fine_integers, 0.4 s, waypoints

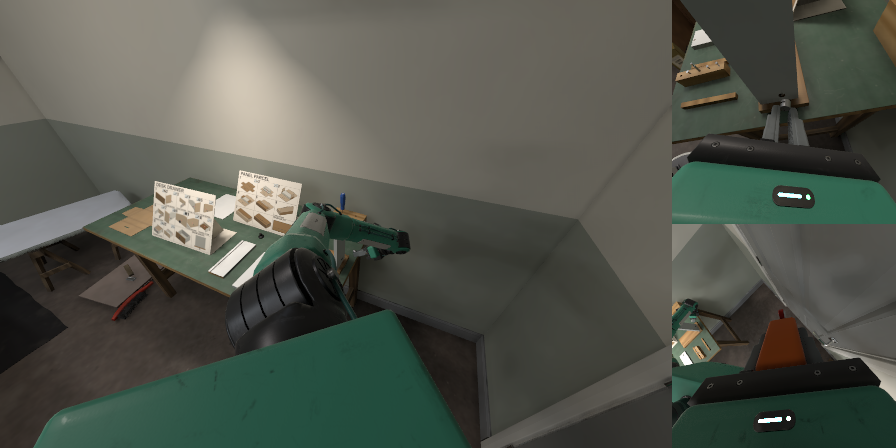R 320 -329 819, 50 24 -83, 28 -95 -11, 42. L 383 726 102, -59 53 -61, 79 54 -29, 13. Base. Head 72 37. Camera 80 83 808, 24 76 -61, 95 -30 0
32015,-32860,81862,-28188,-3516,-8141,4185,38339,72612,10238,-11729,-19030,-1984,1253,0,0,0,12622,6537

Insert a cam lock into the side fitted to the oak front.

32002,-32846,81945,-28188,-3515,-8144,3226,36056,73567,6548,-8222,-20619,-4107,704,0,0,1,12600,6542
